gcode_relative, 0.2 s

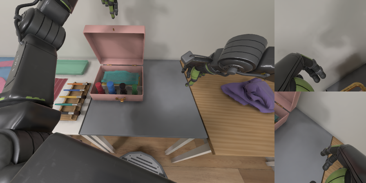R 462 -76 209, 1 0 -100, 96 27 1, 49, tips 20 31 123, 24 110 122, 4 81 125, -10 38 61, -21 38 55. L 651 348 364, 0 -1 -100, -95 -30 0, 32, tips 15 -23 124, 23 -70 126, 6 -70 125, -10 -40 66, -21 -39 60. Base. Head 19 52. Camera 94 26 534, 58 21 -79, 33 -94 0

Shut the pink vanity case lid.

T1 G91 G1 X0.0 Y0.0 Z0.0 A0.0 B0.0 C0.0 S36.8
T1 M100 (thumb) 1.2 8.7 -3.8
T1 M100 (index) -0.3 3.4 -2.2
T1 M100 (middle) -0.3 -3.7 -0.6
T1 M100 (ring) 0.0 -0.6 -1.1
T2 G91 G1 X0.0 Y0.0 Z0.0 A0.0 B0.0 C0.0 S31.8
